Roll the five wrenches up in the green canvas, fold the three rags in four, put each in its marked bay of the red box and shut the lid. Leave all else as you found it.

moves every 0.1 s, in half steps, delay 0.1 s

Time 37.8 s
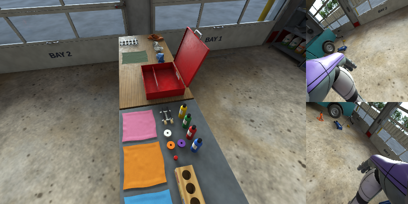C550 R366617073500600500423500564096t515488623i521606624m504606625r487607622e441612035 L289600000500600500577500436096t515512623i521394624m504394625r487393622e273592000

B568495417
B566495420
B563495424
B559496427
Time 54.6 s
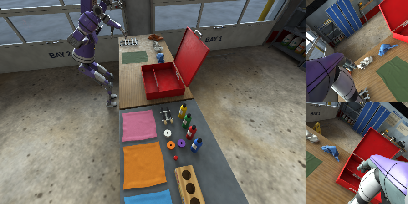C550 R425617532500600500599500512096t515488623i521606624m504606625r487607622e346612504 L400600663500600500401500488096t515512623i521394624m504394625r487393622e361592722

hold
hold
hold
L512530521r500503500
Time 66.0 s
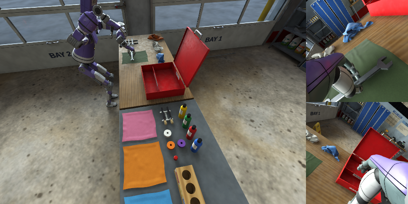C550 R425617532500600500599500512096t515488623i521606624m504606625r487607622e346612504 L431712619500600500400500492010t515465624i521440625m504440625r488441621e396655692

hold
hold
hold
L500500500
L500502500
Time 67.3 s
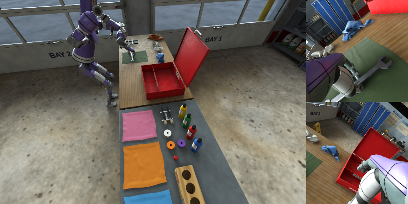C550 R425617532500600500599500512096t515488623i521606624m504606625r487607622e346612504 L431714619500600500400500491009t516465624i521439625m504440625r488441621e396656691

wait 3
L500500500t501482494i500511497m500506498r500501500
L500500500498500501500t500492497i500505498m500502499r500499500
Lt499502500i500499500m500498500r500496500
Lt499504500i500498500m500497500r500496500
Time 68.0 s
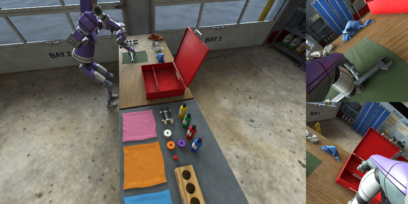C550 R425617532500600500599500512096t515488623i521606624m504606625r487607622e346612504 L431714619500600499400500491011t516465624i521439625m504440625r488440621e396657692

Lt499504500i500498500m500497500
hold
Lt499504500i500496500m500496500r500497500
Lt500502500i500498500m500498500r500498500
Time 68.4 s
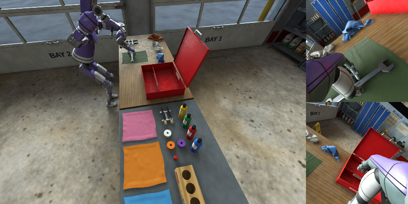C550 R425617532500600500599500512096t515488623i521606624m504606625r487607622e346612504 L431714619500600499400500491018t515470624i521437625m504437625r488437621e396657692

Lt500505500i500495500m500495500r500495500
hold
hold
Lr500498500
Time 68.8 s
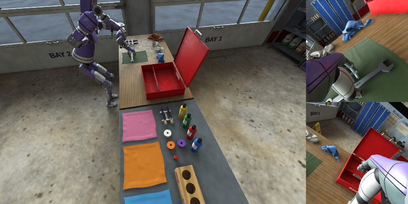C550 R425617532500600500599500512096t515488623i521606624m504606625r487607622e346612504 L431714619500600499400500491027t515474624i521432625m504432625r488432621e396657692

L500492500
L499480503i500499500m500499500
L500470504
L502468503
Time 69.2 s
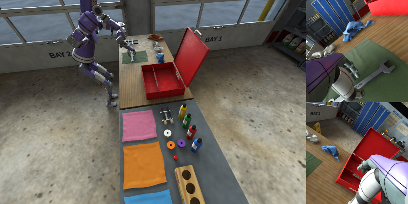C550 R425617532500600500599500512096t515488623i521606624m504606625r487607622e346612504 L431712619500600499400500491029t515475624i521431625m504431625r488430621e396656692

L500466516500496500500
L499464538501492502500
L499462552501490502500e492470545
L497460558501490502500e488472547
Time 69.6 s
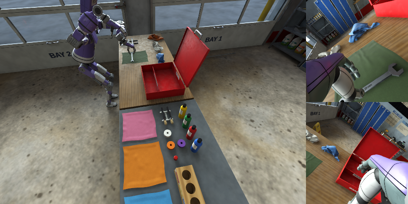C550 R425617532500600500599500512096t515488623i521606624m504606625r487607622e346612504 L431704625500600499401499487029t515475624i521431625m504431625r488430621e395652696

L497470542500492500500e489486532
L500488519e495492515
hold
hold
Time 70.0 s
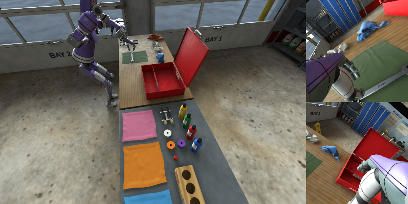C550 R425617532500600500599500512096t515488623i521606624m504606625r487607622e346612504 L430699632500600499402500482029t515475624i521431625m504431625r488430621e393648703

L499500505
L495500543
L493500581500502500500
L492500598
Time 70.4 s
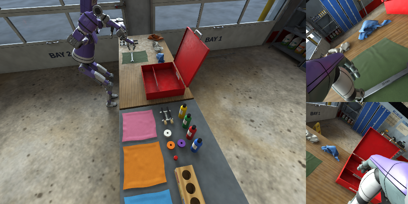C550 R425617531500600500599500512096t515488623i521606624m504606625r487607622e346612504 L430699636500600500402500482029t515475624i521431625m504431625r488430621e392648707

L491498601500502500500e441488587
L493498597e436484580
L492498598501502502500e428488578
L491500597501502502500e425492569
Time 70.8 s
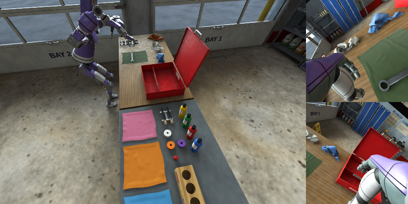C550 R425617532500600500599500512096t515488623i521606624m504606625r487607622e346612504 L428699660500600500401500484029t515475624i521431625m504431625r488430621e378646726

L491500601500502500500e415488568
L491500601500502500500
L491500601
L492500598502502499500
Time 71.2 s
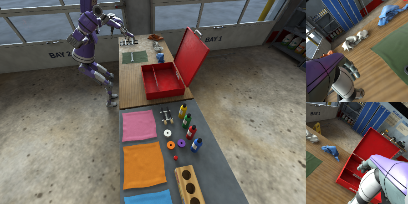C550 R425617532500600500599500512096t515488623i521606624m504606625r487607622e346612504 L425698683500600500401500486029t515475624i521431625m504431625r488430621e360644740

L493500600
L493500600500502500500
L491502594
L494514576
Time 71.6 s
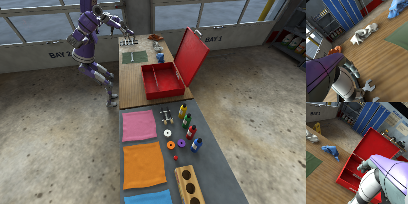C550 R425617532500600500599500512096t515488623i521606624m504606625r487607622e346612504 L423699705500600500401500487029t515475624i521431625m504431625r488430621e342642748

L495530554
L495538545
L496536540
L498528524
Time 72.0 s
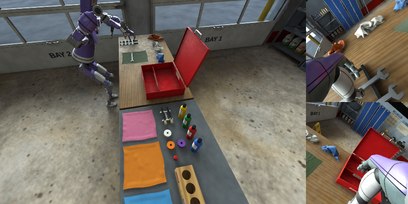C550 R425617532500600500599500512096t515488623i521606624m504606625r487607622e346612504 L422705717500600500401500487029t515475624i521431625m504431625r488430621e333642750

L500522507t500501500i500499500
L500518500t500497500i500501500m500501500
L500518500t500500501i500501500
L500518500t500497500
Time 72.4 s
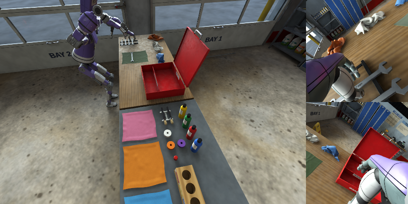C550 R425617532500600500599500512096t515488623i521606624m504606625r487607622e346612504 L422709719500600500401500487029t515475624i521430625m504431625r488430621e332643750

L500516500t500501500
L500510500m500499500
Lt500502500
hold
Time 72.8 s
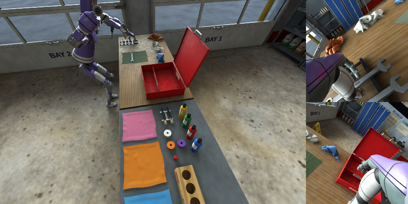C550 R425617532500600500599500512096t515488623i521606624m504606625r487607622e346612504 L422713719500600500401500487029t515475624i521431625m504431625r488430621e333644749

hold
Lt500496500i500504500m500504500r500505500
hold
Lt500496500i500504500m500505500r500505500
Lt500496500i500504500m500505500r500504500
Lt500499500i500499500m501500500
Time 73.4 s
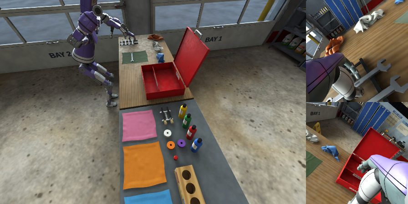C550 R425617532500600500599500512096t515488623i521606624m504606625r487607622e346612504 L422713719500600500401500487021t515471624i521435625m504435625r488435621e333644749

Lt501493498i500503499m500501499
Lt500501500i500500501m500499500
Lt500494499i500504500m500503500
Lt501489497i500507498m500504499
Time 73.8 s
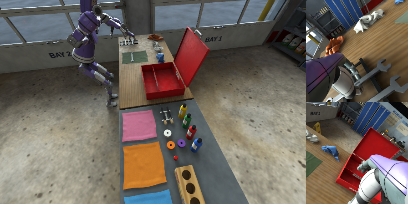C550 R425617532500600500599500512096t515488623i521606624m504606625r487607622e346612504 L422713719500600500401500487015t516467623i521437625m504437625r488438621e333644749

Lt502482494i500510496m500506498
Lt501487495r500505500
L500500500t501487495i499509497m500505499
Lt501487495i499510497r500504499
